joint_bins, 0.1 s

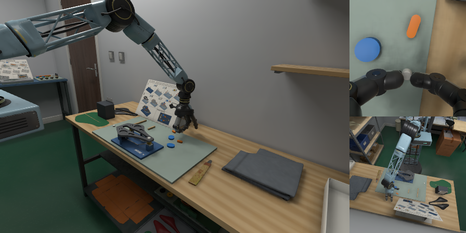R joints 9 63 -16 76 21 44 -25, 821 -246 47, 0 1 -100, 99 -11 0, 8, tips 0 -18 158, 30 108 169, 0 14 160, -30 107 170. Torso joints 583. Base. Camera -36 -726 514, 79 50 -36, 55 -84 4

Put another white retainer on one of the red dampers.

122 120 128 143 127 121 129 0 128 128 128 128 127 128 128 128 128 128 126 129 128 128 128 128
